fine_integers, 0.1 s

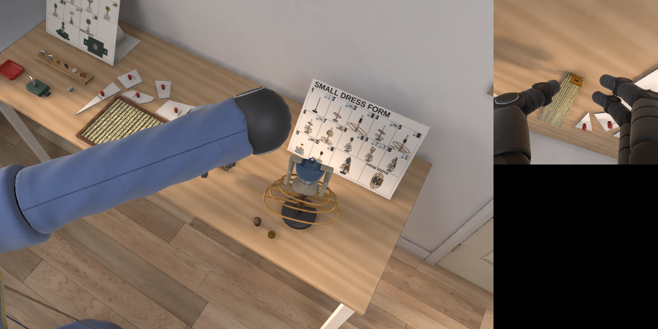R 439 -783 842, 21 -25 -95, 48 87 -12, 56, tips 0 -36 176, 15 47 178, -15 39 178. Base. Camera -326 -639 2087, 50 -17 -85, -32 -95 0
43938,-78286,84174,6916,27779,-2767,5620,0,-3603,17647,1517,4675,17789,-1517,3859,17821,0,0,0

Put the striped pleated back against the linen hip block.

44324,-78858,82327,7002,27753,-2878,5649,0,-3592,17646,1517,4642,17759,-1517,3880,17827,4,-3,2
